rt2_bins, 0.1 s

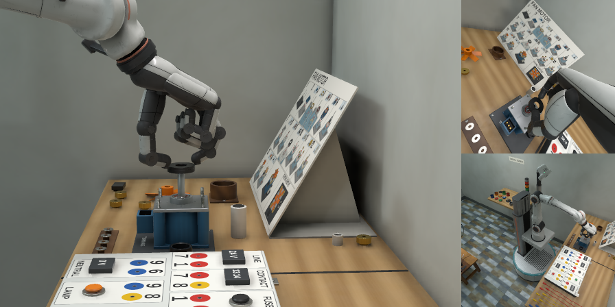R 549 139 137, 1 0 -100, 86 50 1, 21, tips 24 38 155, 24 96 156, 9 64 89, -14 61 79, -31 60 72. Base. Camera 672 -1045 390, -4 98 -19, 100 4 0

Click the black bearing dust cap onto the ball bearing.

0 128 128 126 128 128 128 244 128 128 128 128 128 128 128 128 128 128 128 128 128 128 128 128 128 128
